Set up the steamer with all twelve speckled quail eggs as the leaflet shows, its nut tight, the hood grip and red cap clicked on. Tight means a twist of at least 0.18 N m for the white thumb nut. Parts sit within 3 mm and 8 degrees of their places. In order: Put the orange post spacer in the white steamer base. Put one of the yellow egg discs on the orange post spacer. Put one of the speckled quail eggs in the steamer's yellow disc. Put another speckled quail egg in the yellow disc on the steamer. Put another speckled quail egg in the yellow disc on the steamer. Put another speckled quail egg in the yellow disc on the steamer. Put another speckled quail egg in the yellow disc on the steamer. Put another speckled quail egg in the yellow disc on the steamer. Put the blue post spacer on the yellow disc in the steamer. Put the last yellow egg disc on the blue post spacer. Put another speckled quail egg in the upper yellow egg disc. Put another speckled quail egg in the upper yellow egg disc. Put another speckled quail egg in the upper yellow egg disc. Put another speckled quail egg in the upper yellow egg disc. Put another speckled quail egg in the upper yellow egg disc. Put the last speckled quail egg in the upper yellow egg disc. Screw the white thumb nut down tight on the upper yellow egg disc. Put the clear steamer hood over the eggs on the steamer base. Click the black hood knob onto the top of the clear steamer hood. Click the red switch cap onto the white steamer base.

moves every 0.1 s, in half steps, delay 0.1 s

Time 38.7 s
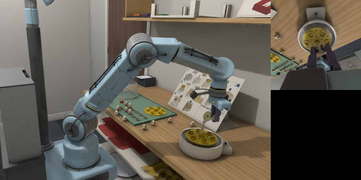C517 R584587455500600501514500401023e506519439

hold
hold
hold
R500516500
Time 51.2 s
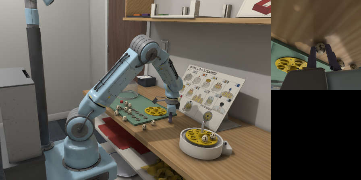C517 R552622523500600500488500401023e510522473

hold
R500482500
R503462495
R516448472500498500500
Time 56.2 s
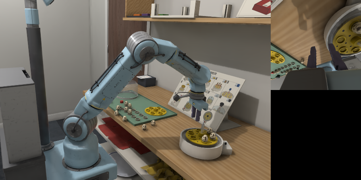C517 R571602489500600500525500403031e507518451

R406524549500470500500
R404522541500470500500
R402520537500470502500
R401520535500470502500
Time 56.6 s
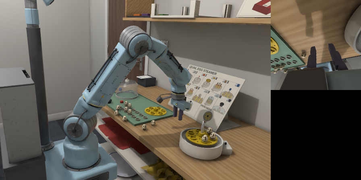C517 R552608500501600500546500411031e499513455

R401520535500470500500
R413518533500474500500
R432514525500480500500e484492510
R456508516500488500500
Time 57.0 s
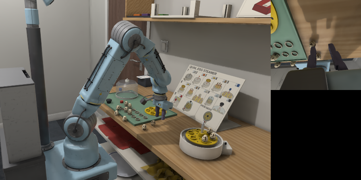C517 R531612508500600500564500423031e492509459

R479504507500494502500
hold
R500500500500500500500
hold
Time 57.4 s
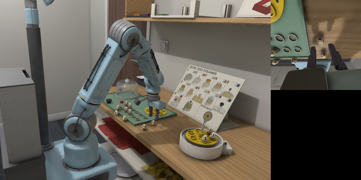C517 R525613510500600500569500427031e491508460

hold
R502512500
R502524502
R501534504
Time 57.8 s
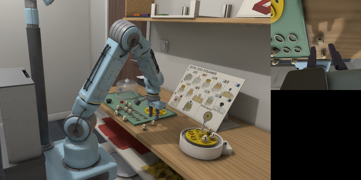C517 R525614510500600500569500427031e491509460

R500534502
R500530500
R500522500500500500490
R502510500
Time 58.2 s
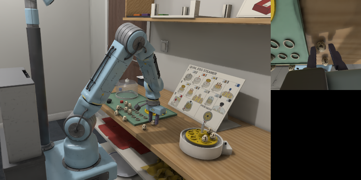C517 R525622511500600500569500427031e497512463

R503502497
hold
hold
hold
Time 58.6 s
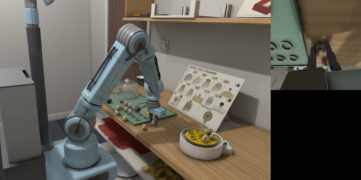C517 R526622510500600500569500427023e497512463

R500484500
R503466497
R514452479
R528450457
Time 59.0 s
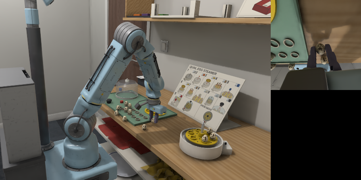C517 R526618510500600500569500427023e495510462

R538454441
R547460431
R551462424
R551462424e485496460
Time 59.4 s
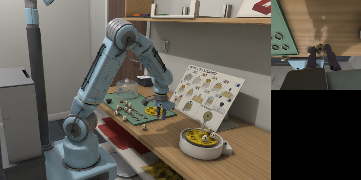C517 R535608496500600500569500427023e488507454

R549462424e488498462
R549464424
R549464424
R551462422
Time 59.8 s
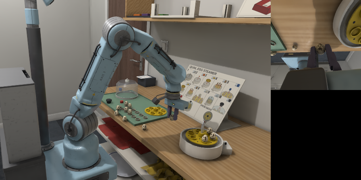C517 R547598477500600500569500427023e485506444

R549462424
R549464424
R548466428
R542470438e512510471
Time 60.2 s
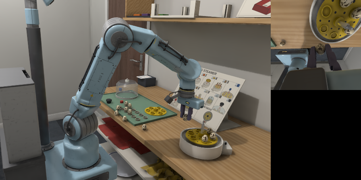C517 R556591462500600500569500427023e485507440

R532476450
R522484467
R511492485
hold
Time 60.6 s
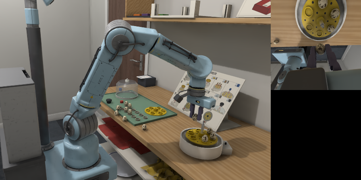C517 R562587453500600500569500427023e487509436

hold
hold
R500516500
R500536500
R500558500
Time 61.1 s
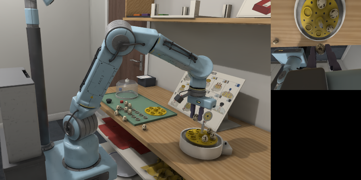C517 R562588453500600500569500427023e488509435

R498572502
R498570500
R500554500
R500534500
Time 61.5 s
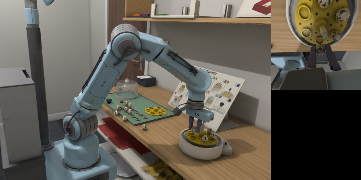C517 R562602453500600500569500427023e493512433

R500522500500500500503
R500510500
hold
hold
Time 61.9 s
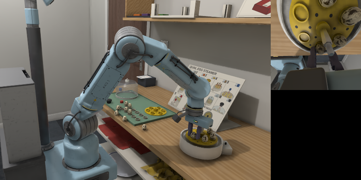C517 R562607453500600500569500427026e496514432

R498500500500500500505
hold
R498500502
hold
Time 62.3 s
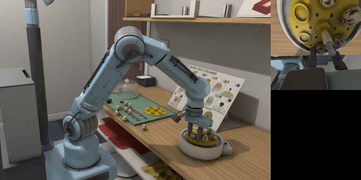C517 R562607453500600500569500427031e496514433

hold
hold
R500482500
R497460503e480488500
